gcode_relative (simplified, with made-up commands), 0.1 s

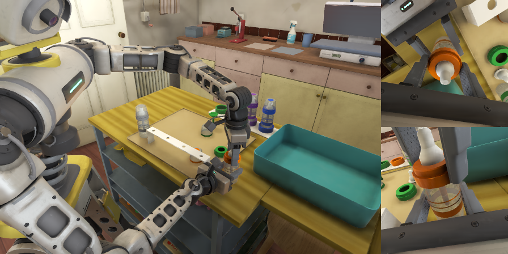R 509 103 54, 73 65 -19, 66 -75 0, 50. L 506 100 107, 0 0 -100, 2 100 0, 54. Base. Camera 337 -503 603, 4 85 -53, 100 -6 -2

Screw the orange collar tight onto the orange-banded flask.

T1 G91 G1 X0.0 Y0.0 Z0.0 A0.0 B0.0 C0.0 S40.3
T2 G91 G1 X0.0 Y-0.5 Z0.0 A-0.1 B0.0 C-0.1 S68.2
